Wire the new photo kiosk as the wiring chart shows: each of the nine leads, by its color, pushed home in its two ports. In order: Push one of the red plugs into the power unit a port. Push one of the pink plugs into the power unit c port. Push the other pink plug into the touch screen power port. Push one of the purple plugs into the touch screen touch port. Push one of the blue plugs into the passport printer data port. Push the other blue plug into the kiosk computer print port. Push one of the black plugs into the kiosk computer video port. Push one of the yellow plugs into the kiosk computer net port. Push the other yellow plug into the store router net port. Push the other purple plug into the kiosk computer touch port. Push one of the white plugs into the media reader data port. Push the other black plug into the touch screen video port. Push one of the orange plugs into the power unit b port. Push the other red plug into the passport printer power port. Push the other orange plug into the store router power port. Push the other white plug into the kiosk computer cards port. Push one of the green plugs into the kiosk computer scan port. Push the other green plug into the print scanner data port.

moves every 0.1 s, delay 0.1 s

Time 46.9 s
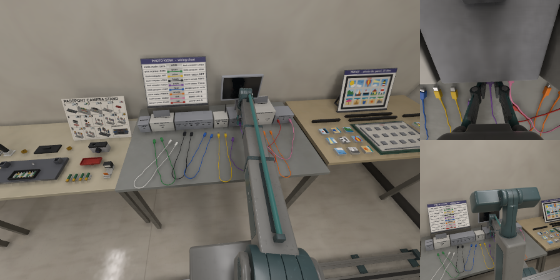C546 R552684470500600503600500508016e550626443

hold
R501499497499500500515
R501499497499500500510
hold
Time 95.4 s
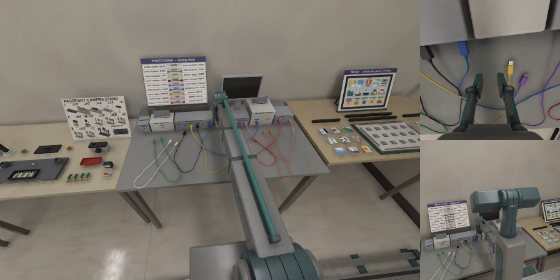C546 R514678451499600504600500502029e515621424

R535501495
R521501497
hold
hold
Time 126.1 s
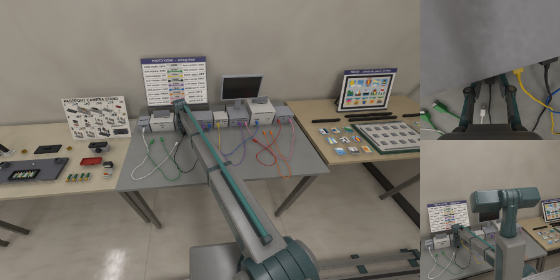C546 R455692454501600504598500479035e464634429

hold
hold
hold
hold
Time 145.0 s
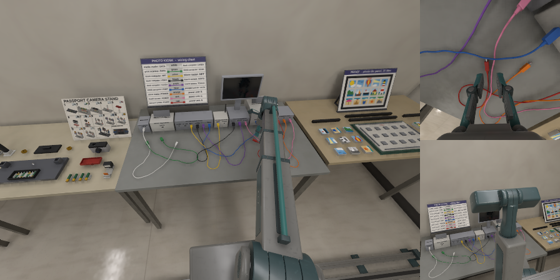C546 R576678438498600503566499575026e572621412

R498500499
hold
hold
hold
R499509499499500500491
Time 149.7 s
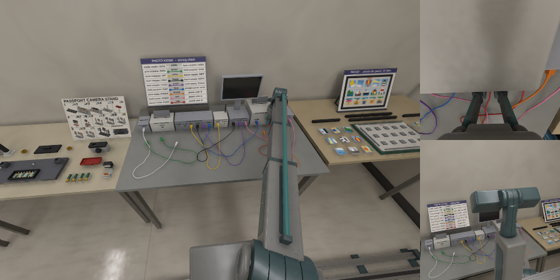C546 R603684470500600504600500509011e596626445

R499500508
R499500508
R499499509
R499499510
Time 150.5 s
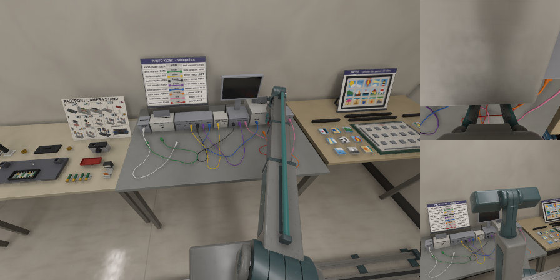C546 R603684475500600502600500509011e595626450

R500501501500500500500
R500500501501500500500
hold
hold
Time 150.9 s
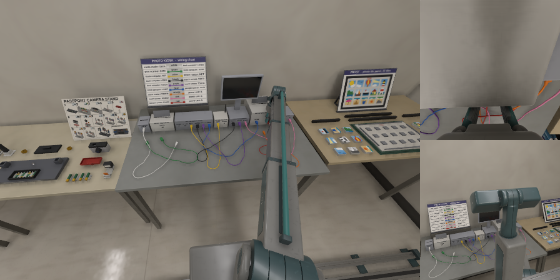C546 R603684475500600502600500509011e595626450

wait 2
R499500501501500500500
R499500499
R500500497
hold
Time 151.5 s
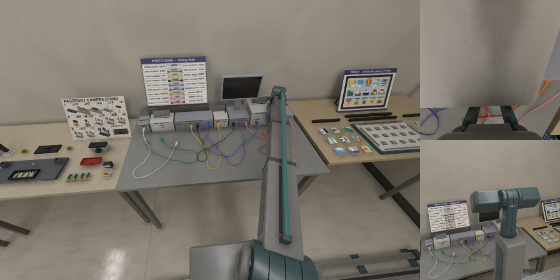C546 R603684475500600503600500509011e595626449

R500499497
hold
hold
R500500500500500500500
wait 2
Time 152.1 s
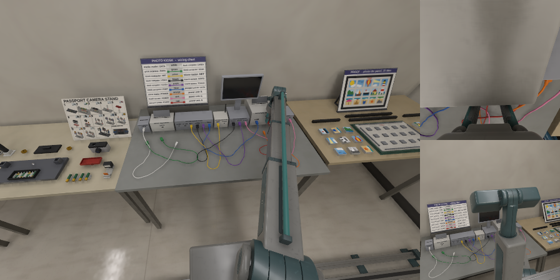C546 R603684474500600504600500509011e595626448

hold
R500500500500500500514
R500500500500500500510
hold
hold
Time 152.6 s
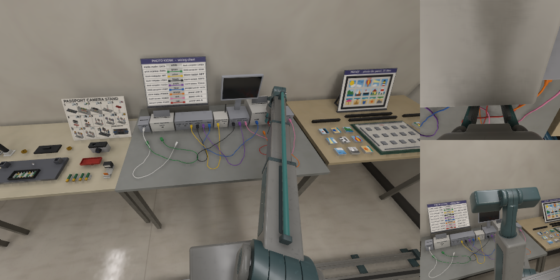C546 R603684475500600504600500509019e595626448

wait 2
R500497498
R501489493
R500482487500500500505
R496479479
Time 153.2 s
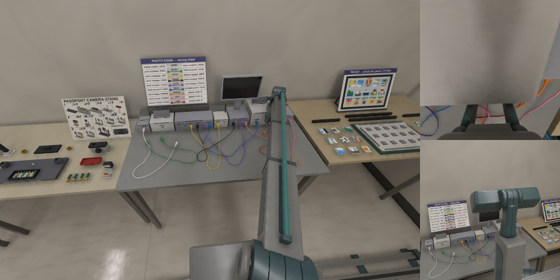C546 R603684474500600504600500509021e595626448

R490482471
R481490461500501500500
R477497457
R478501461500502500500
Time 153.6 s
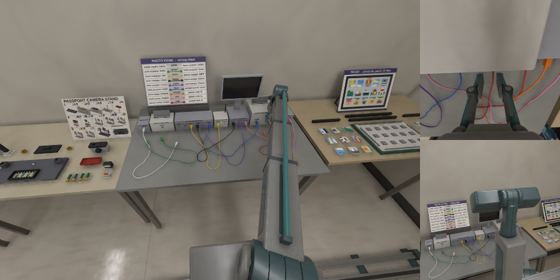C546 R601678467500600504600500509026e593621440

R483502471
R489502483
hold
hold
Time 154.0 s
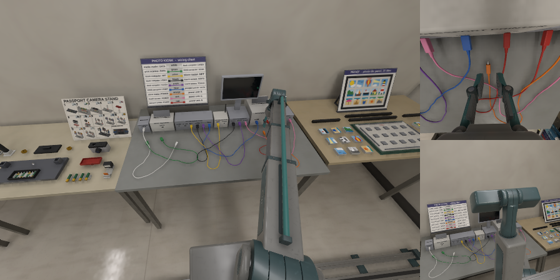C546 R595678456500600504600499507026e587621430

hold
R500500499
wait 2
R500510499
R500520500
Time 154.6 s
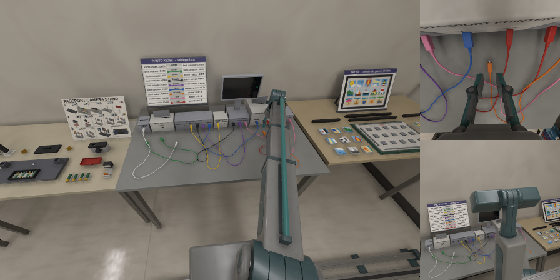C546 R594678455500600504600500507026e587621429

R500533499
R500539500
R500535499
R500526499
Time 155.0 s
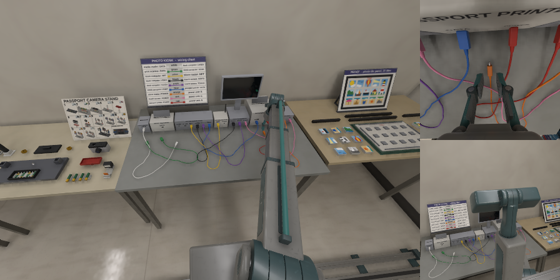C546 R594686455500600504600500507026e587628429

R500514500
hold
hold
R500500500500501500474
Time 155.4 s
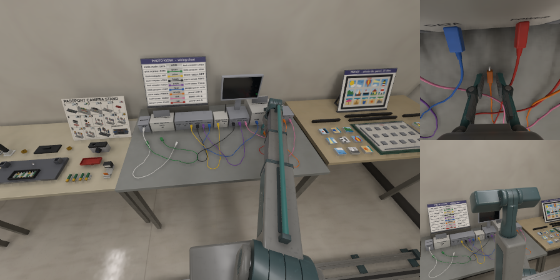C546 R594692455500600504600500507026e587633429

hold
hold
hold
hold
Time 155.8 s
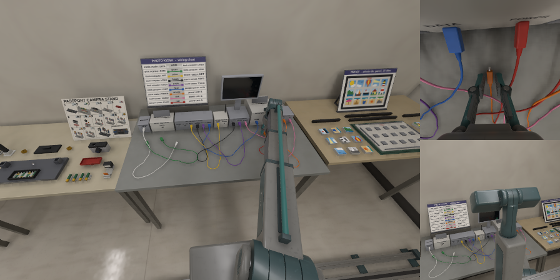C546 R594692455500600504600500506017e587634429

hold
R500499500
R500491500
R500481500
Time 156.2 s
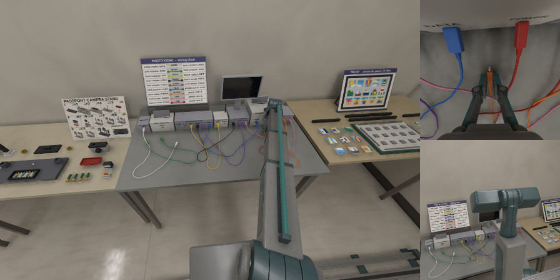C546 R594692455500600504600500506011e587633429

R499469500
R495463500
R483465502500499500500
R467472503
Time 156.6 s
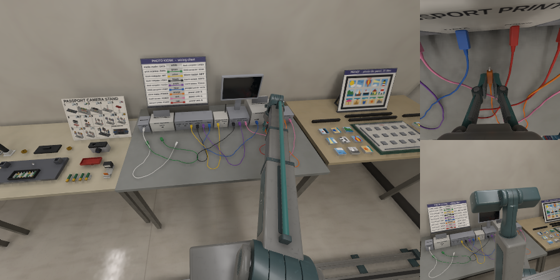C546 R593684455500600504600500506011e587627429

R451483504
R439491505
R432497505
R429499505499499501500
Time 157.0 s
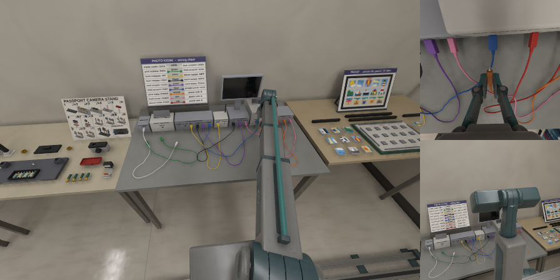C546 R579678456500600504600499507011e576621430

R428500505
R428500505
R428500505
R428500506500499500500
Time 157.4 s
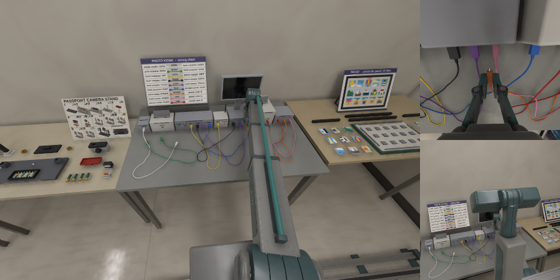C546 R557678458500600503600500508011e557621431

R429500506
R431501506
R441504506
R452509506
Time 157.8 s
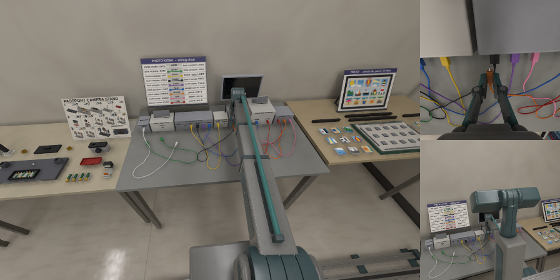C546 R536678460500600503600499509011e538621433

R469514507
R482518507
R492515506
hold
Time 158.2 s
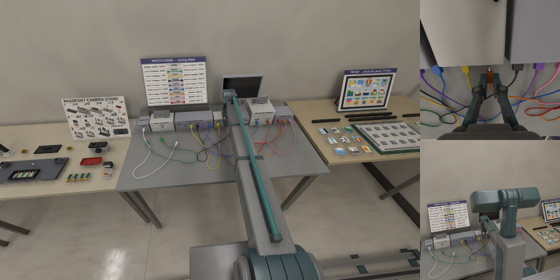C546 R526682462500600503600500508011e528624435

R499505502
hold
hold
hold
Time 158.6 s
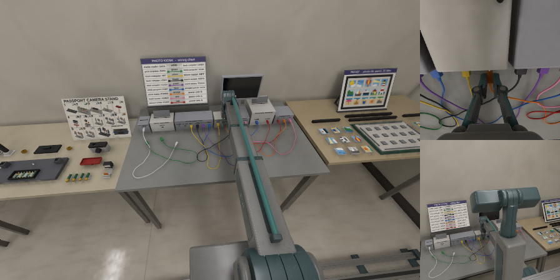C546 R526684463500600503600500509011e527626436

hold
R499500501
R499500502
R499500504
R499500506
R499500507
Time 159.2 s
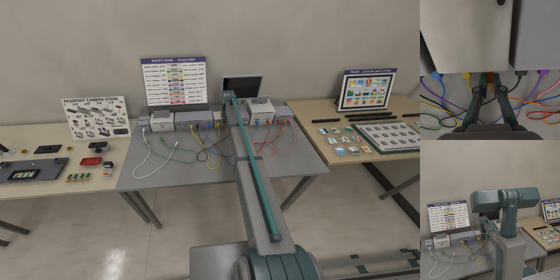C546 R525684464500600503600500509011e527626437

R499500508
R499500508
R499500508
R499500509
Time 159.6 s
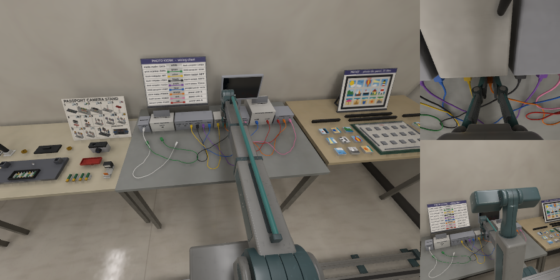C546 R525684466500600503600500509011e527626439

R499500510
R499500511
R499500512
R499500513
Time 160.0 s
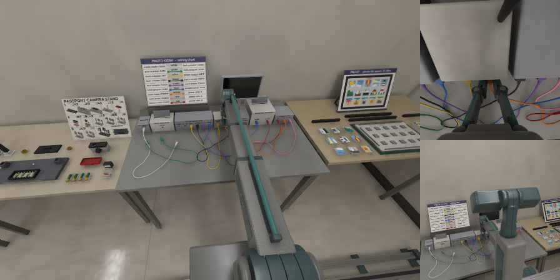C546 R525684467500600502600500509011e527626441

R499500513
R500501501501500500500
hold
hold
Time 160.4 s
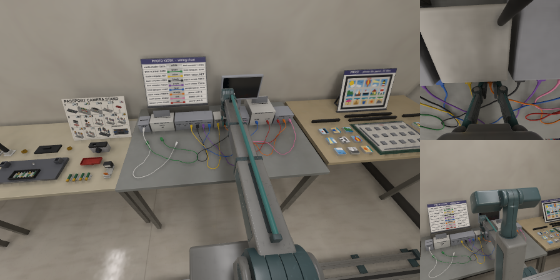C546 R525684468500600501600500509011e526626443

hold
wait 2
R500500499502500501500
R500500497
hold
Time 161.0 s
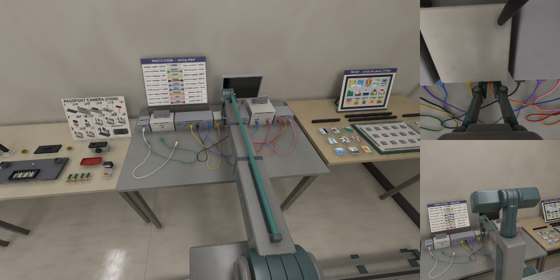C546 R525684467500600502600500509011e527626441

hold
hold
R500500500500500500500
hold
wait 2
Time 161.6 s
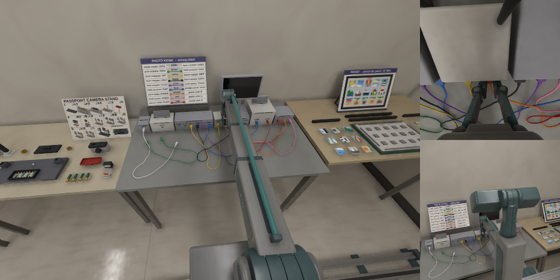C546 R525684467499600504600500509011e527626440

R500500500500500500514
R500500500500500500510
hold
hold
hold
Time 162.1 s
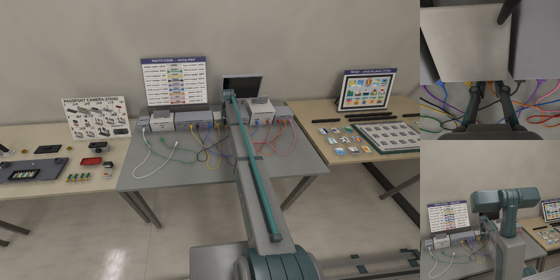C546 R525684467499600504600500509021e527626440

hold
R500496498
R500489493499500500500
R498482488499500500506
R490479483499501500500
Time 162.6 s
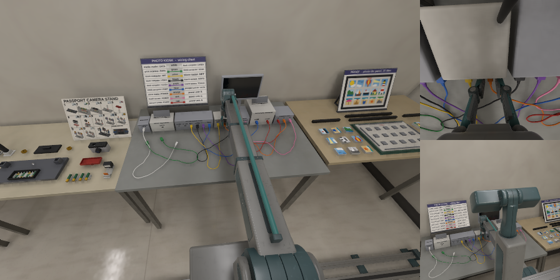C546 R525683467499600504600500509021e527625439

R478481481500502500500
R460487478500504500500
R446494475500505499500
R436499474500506500500
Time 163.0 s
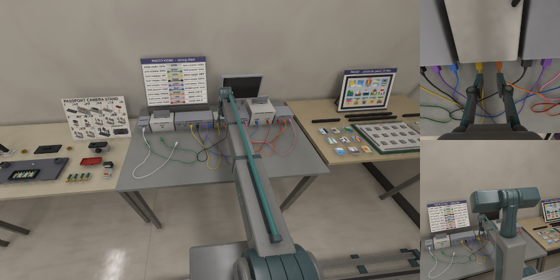C546 R518677461499600504600500506027e522620434

R433501473500506500500
R431501473500507500500
R431501473500507500500
R430502473500507500500
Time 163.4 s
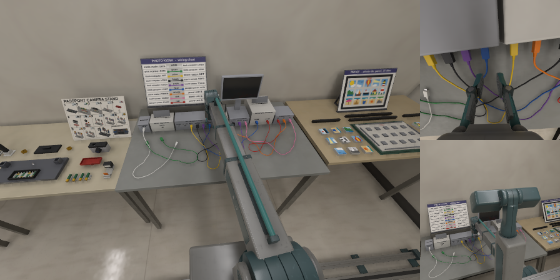C546 R498677453500600504600500500027e505620427

R430502473500506500500
R430502473500506501500
R430501473500506501500
R431501473499507501500
